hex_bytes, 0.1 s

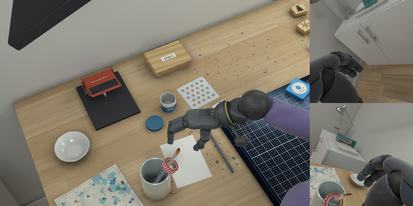R 19 980 592, -41 90 -15, -90 -38 20, 54, tips 16 5 106, 26 74 107, 7 74 107. L -346 1005 -86, 0 100 0, 94 0 -34, 83, tips 17 11 104, 26 -92 107, 7 -92 107. Camera 1926, -5 81 59, 100 6 0

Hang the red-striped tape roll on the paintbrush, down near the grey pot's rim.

7FC80D74D80080080059D800800800800800800800800800800800800800800800000800800800800800800800800800
